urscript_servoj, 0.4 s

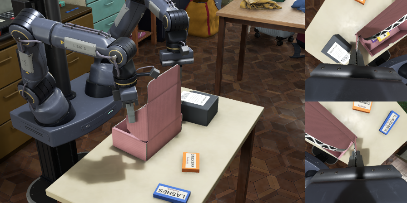R joints -3 27 8 74 -22 79 -32, 527 -209 954, 6 5 -100, 72 -69 1, 2. L joints -18 35 12 71 -24 80 -10, 520 58 962, 7 -6 -100, -68 -73 -1, 2. Torso joints 376. Base. Camera 1189 -976 1594, -52 69 -50, 81 59 -2
servoj([-0.0597, 0.4707, 0.1394, 1.2993, -0.3761, 1.3846, -0.5596]) # right
rq_move(250) # right
servoj([-0.3165, 0.6037, 0.2122, 1.2407, -0.4171, 1.4028, -0.1773]) # left
rq_move(251) # left
set_torso([0.376])
set_base([0.000, 0.000, 0.0000])

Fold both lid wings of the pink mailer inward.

servoj([-0.1343, 0.4432, 0.0835, 1.3574, -0.3733, 1.3521, -0.2131]) # right
rq_move(255) # right
servoj([-0.3941, 0.6059, 0.1426, 1.2807, -0.4048, 1.3743, 0.1599]) # left
rq_move(254) # left
set_base([0.000, 0.000, 0.0001])
